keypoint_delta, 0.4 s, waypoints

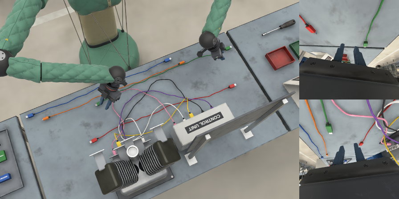R -228 1420 495, -37 81 -45, 78 0 -63, 30. L 417 1432 798, 55 83 4, -8 0 100, 30. Base. Camera 2401, 1 94 35, 100 -1 0

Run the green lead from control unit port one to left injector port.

R481552534486503541464502521 L558543563478498539509498547 B500500500
